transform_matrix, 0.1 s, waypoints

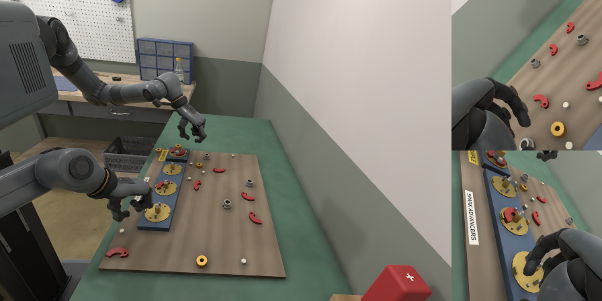R 382 -94 62, 6 -3 -100, 69 72 2, 15, tips 17 24 108, 26 69 109, 6 44 75, -13 40 67. L 501 232 108, 0 0 -100, -96 29 0, 12, tips 17 -26 107, 26 -66 109, 6 -44 74, -13 -41 66. Base. Camera 558 -513 512, 8 86 -51, 99 -4 10
right matrix: -0.718 0.694 0.058 0.382 0.693 0.720 -0.029 -0.094 -0.062 0.019 -0.998 0.062; gripper: 0.015; thumb: 0.017 0.024 0.108; index: 0.026 0.069 0.109; middle: 0.006 0.044 0.075; ring: -0.013 0.040 0.067
left matrix: -0.291 -0.957 -0.001 0.501 -0.957 0.291 -0.003 0.232 0.003 0.000 -1.000 0.108; gripper: 0.012; thumb: 0.017 -0.026 0.107; index: 0.026 -0.066 0.109; middle: 0.006 -0.044 0.074; ring: -0.013 -0.041 0.066
base: 0.000 0.000 0.000

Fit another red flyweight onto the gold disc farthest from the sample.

right matrix: -0.746 0.665 0.035 0.377 0.666 0.746 -0.001 -0.147 -0.027 0.023 -0.999 0.043; gripper: 0.016; index: 0.026 0.068 0.109; ring: -0.013 0.040 0.066
left matrix: -0.291 -0.957 -0.002 0.501 -0.957 0.291 -0.002 0.233 0.003 0.001 -1.000 0.108; thumb: 0.017 -0.026 0.108; ring: -0.013 -0.040 0.066
